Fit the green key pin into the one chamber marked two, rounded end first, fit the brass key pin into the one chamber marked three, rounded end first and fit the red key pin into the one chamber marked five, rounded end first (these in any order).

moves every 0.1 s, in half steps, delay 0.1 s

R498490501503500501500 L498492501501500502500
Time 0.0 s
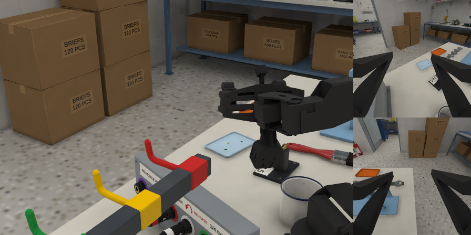C525 R681579612427532560562493579066 L522576449474513596596508526066

L495492503499502498500
L486494507496506493500
L469500523488514486500
L450508542478524480500
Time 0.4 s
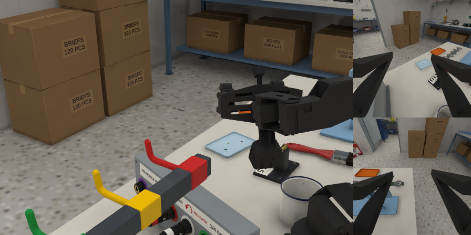C525 R681579612427532560562493578066 L521577449475515596597506524066

L437526569467532477500
L432544594460536476500
L437564621455538483500
L447578641454538490500
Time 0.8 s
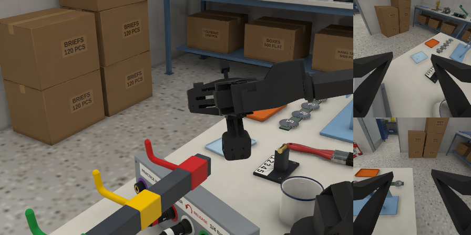C525 R681579612427532560562493578066 L512583460495534594599493508066

L466588651456538498500
L484592655459538504500
L506594653464536510500
L521594652469536514500
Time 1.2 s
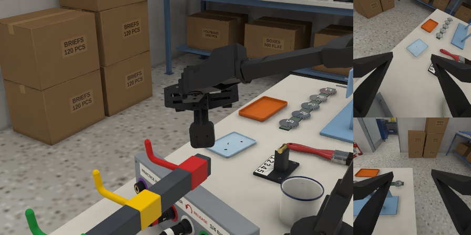C525 R681579612427532560562493578066 L508599482515556581599489489066

L539594647473534517500
L549594641478532518500
L558592632481530519500
L563590620485528519500
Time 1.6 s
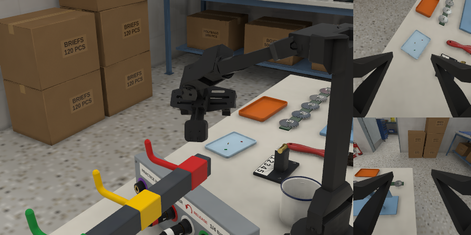C525 R681579612427532560562493578066 L514616504525570567596492472066

L568586609489526517500
L573586600491526518500
L563576582495520516500
L545564560499514512500
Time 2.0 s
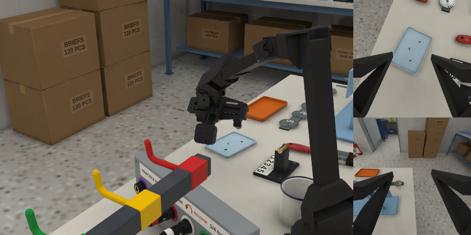C525 R681579612427532560562493578066 L526633519528578556591497459066

L522542538502508508500
L503524523
L496506518
hold
